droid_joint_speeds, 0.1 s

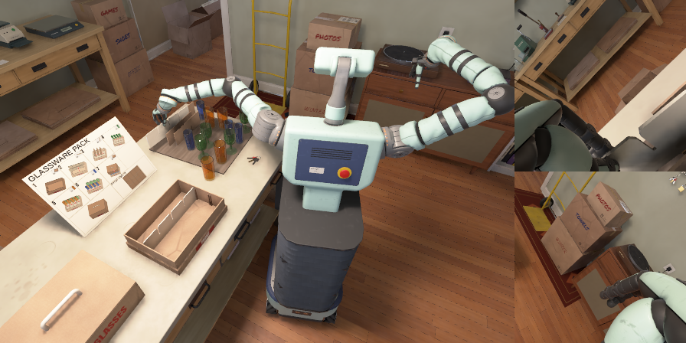R joints 40 134 -6 115 140 -71 49, 430 -347 1154, 0 0 -100, 100 0 0, 81, tips 13 -10 103, 18 89 104, 3 90 105. L joints 95 53 117 78 -54 -62 -28, 306 788 906, 0 0 -100, -26 -97 0, 0, tips 12 -32 105, 18 -42 105, 3 -45 105. Torso joints 180. Base. Camera -794 130 1768, 69 11 -71, 15 -99 -1

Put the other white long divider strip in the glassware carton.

[0.00, 0.00, 0.00, 0.00, 0.01, 0.00, 0.00, 0.00, 0.000, 0.000, 0.000, 0.000, 0.000, 0.000, 0.000, 0.000, 0.000, 0.53, 0.06, -0.48, 0.30, -0.19, -0.34, -0.04, 1.00, 0.000, 0.000, 0.000, 0.000, 0.000, 0.000, 0.000, 0.000, 0.000, -0.002, 0.000, 0.000, 0.00]
